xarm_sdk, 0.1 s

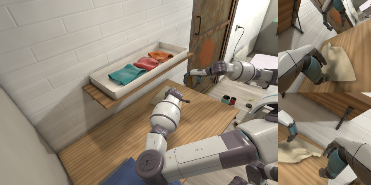R 735 -61 100, 27 18 -94, 90 31 32, 50, tips 21 22 153, 30 93 155, 6 93 155. L 709 185 55, 27 5 -96, -77 61 -19, 35, tips 21 -30 153, 30 -86 155, 6 -86 155. Base. Camera 48 755 844, 70 -36 -61, -53 -84 -11
right.set_servo_cartesian([735.0, -60.8, 99.9, 161.2, -4.6, 110.6])
right.set_gripper_position(361)
right.move_thumb(21.4, 22.2, 153.2)
right.move_index(30.1, 92.8, 154.8)
right.move_middle(5.6, 93.3, 154.7)
left.set_servo_cartesian([708.5, 184.6, 54.9, -168.7, 11.7, -125.9])
left.set_gripper_position(251)
left.move_thumb(20.8, -30.4, 153.4)
left.move_index(29.9, -85.8, 154.6)
left.move_middle(5.6, -86.0, 154.6)
base.move(0.0, 0.0, 0.0)

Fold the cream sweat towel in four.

right.set_servo_cartesian([754.0, -53.4, 90.9, 161.5, -5.7, 110.6])
right.set_gripper_position(326)
right.move_thumb(21.4, 23.2, 153.2)
right.move_index(30.1, 91.8, 154.8)
right.move_middle(5.6, 92.3, 154.7)
left.set_servo_cartesian([718.4, 189.5, 54.8, -168.5, 9.7, -119.3])
left.set_gripper_position(250)
left.move_thumb(20.9, -30.1, 153.4)
left.move_index(29.9, -85.9, 154.6)
left.move_middle(5.6, -86.1, 154.6)
base.move(-0.2, 0.0, 0.0)
